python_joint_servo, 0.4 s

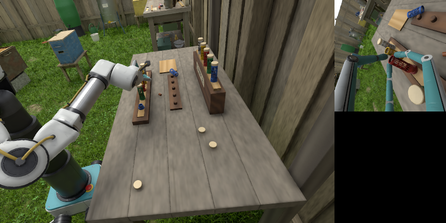R joints 31 28 -56 108 66 -41 150, 528 161 910, 20 88 -43, -6 -43 -90, 20, tips 0 -14 197, 18 8 198, -16 6 199. Torso joints 427. Base. Camera 517 -665 1316, 11 77 -63, 96 -24 -12
arm.servo_j([0.539, 0.488, -0.980, 1.893, 1.159, -0.711, 2.621])
arm.gripper.move(0.020)
arm.move_thumb(0.000, -0.014, 0.197)
arm.move_index(0.018, 0.008, 0.198)
arm.move_middle(-0.016, 0.006, 0.199)
torso.move(0.427)
base.move(0.000, 0.000, 0.000)

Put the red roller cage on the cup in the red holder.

arm.servo_j([0.519, 0.525, -0.971, 1.903, 1.196, -0.698, 2.581])
arm.gripper.move(0.005)
arm.move_thumb(0.000, -0.013, 0.197)
arm.move_index(0.011, 0.006, 0.197)
arm.move_middle(-0.008, 0.005, 0.197)
